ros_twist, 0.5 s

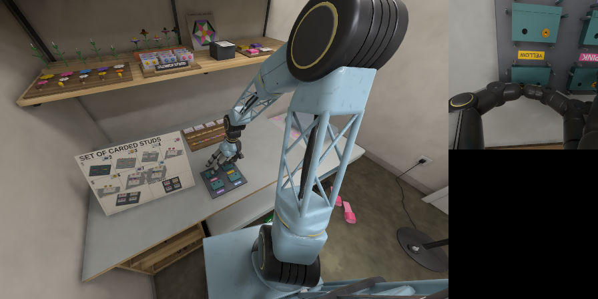R 542 45 815, -3 9 -100, -27 96 9, 0, tips 0 -14 158, 30 116 164, 0 9 159, -30 116 164. Base. Camera 18 186 1496, 67 -15 -72, -22 -98 0

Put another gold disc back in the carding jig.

twist: {linear: {x: 0.000, y: 0.000, z: -0.012}, angular: {x: 0.00, y: 0.00, z: 0.00}}
gripper: {position: 0.000}
thumb: {thumb_x: 0.000, thumb_y: 0.000, thumb_z: 0.000}
index: {index_x: 0.000, index_y: 0.000, index_z: 0.000}
middle: {middle_x: 0.000, middle_y: 0.000, middle_z: 0.000}
ring: {ring_x: 0.000, ring_y: 0.000, ring_z: 0.000}
cmd_vel: {linear: {x: 0.000, y: 0.000}, angular: {z: 0.000}}
